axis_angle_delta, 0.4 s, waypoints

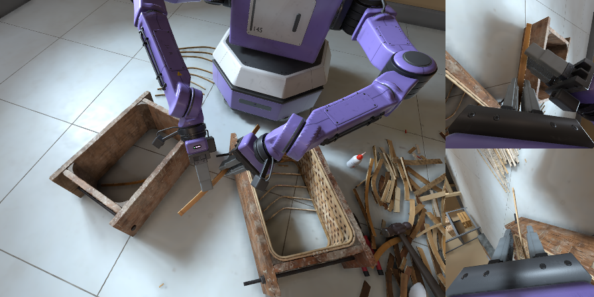R 696 -31 264, 58 45 -68, -55 -39 -73, 30. L 640 8 274, 16 -60 -78, -20 -80 57, 13. Camera 885 71 792, -49 -16 -86, -34 94 2

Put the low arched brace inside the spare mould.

right position: 0.4 0.2 -0.4; rotation: 0.90 -0.43 -0.10 0.6
left position: 0.0 0.1 0.0; gripper: 0.0
